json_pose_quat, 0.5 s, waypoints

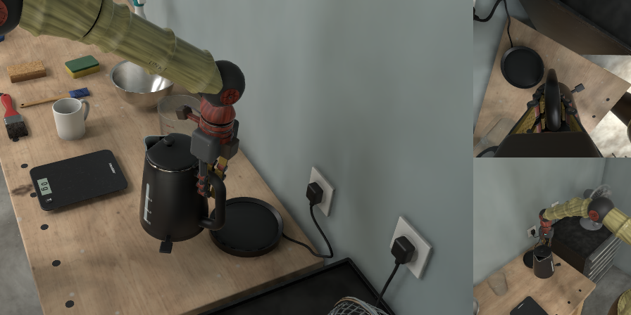R 546 516 1084, -9 2 -100, -27 -96 1, 17. Camera 848 -318 1934, -21 73 -65, 95 32 5
{"arm": {"position": [0.546, 0.516, 1.084], "rotation": [0.003, -0.990, 0.135, 0.045], "gripper": 0.017}}

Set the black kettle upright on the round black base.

{"arm": {"position": [0.599, 0.528, 1.087], "rotation": [0.017, -0.910, 0.410, 0.058], "gripper": 0.000}}
